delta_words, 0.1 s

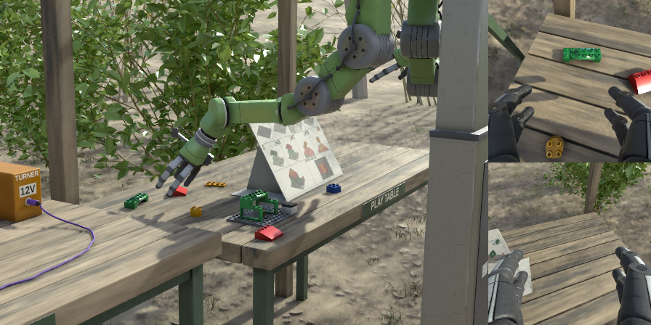R 479 252 2612, -52 58 63, 77 0 64, 126, tips 18 -74 147, 18 74 147, -18 74 147, -18 -74 147. L -194 505 2071, -55 82 16, 30 1 95, 109, tips 18 63 146, 18 -62 147, -18 -62 147, -18 62 147. Base. Camera 585, 0 21 98, 100 0 0

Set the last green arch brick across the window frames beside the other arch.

R left 3 up 6 near 8 tipaway 0i500500500m500500500 L left 2 down 1 near 6 tipaway 0t500499500i500500500m500501500r500499501 B509500500
